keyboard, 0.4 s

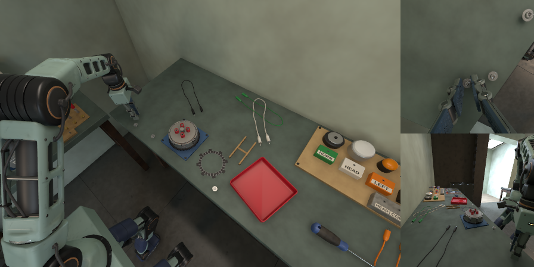R -372 656 540, 0 100 -1, 8 -1 -100, 17. Base. Camera 689, -7 84 53, 100 9 0

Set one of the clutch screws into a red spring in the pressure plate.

> d16 r57 s8 x17
